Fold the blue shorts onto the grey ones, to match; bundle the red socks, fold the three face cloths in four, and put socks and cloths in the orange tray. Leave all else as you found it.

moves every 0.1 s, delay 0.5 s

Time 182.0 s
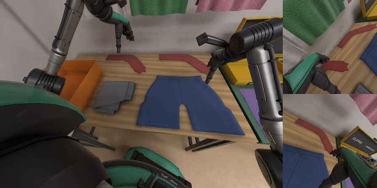C554 R573577332500600501547499588096t515488623i521606624m504606625r487607622l472604602e583577244 L478552363501600500453500412096t515512623i521394624m504394625r487393622l472396602e410556306 E528545

hold
E491500
E469500
E437500
E403500
E376500
E359500
E355500
E365500
E387500
E419500
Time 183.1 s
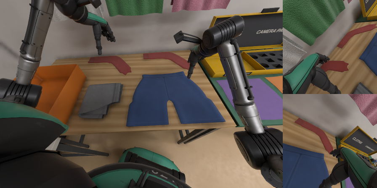C555 R542576348500600501522499598096t515488623i521606624m504606625r487607622l472604602e575577265 L443552352501600500479500402096t515512623i521394624m504394625r487393622l472396602e392555279 E512545

hold
hold
hold
hold
hold
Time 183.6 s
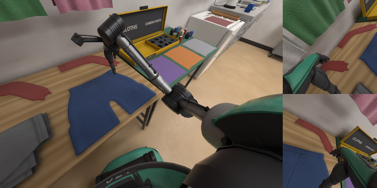C553 R456576346500600501454499589096t515488623i521606624m504606625r487607622l472604602e534577304 L376552286500600500546500411096t515512623i521394624m504394625r487393622l472396602e384556197 E472545

hold
hold
E504500
E519501
E546502
E578504
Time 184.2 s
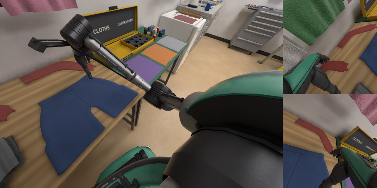C553 R443577341500600501445499583096t515488623i521606624m504606625r487607622l472604602e526577307 L371552272500600500556500417096t515512623i521394624m504394625r487393622l472396602e389556185 E466545

E608505
E634506
E652507
E662507
E663507
E655507
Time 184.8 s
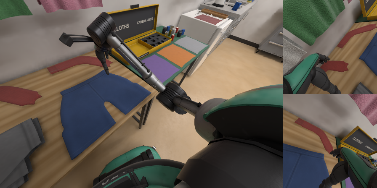C555 R475576352500600501469499595096t515488623i521606624m504606625r487607622l472604602e546577298 L387552305500600500532500405096t515512623i521394624m504394625r487393622l472396602e381555216 E481545

E638506
E614505
E583504
E549502
hold
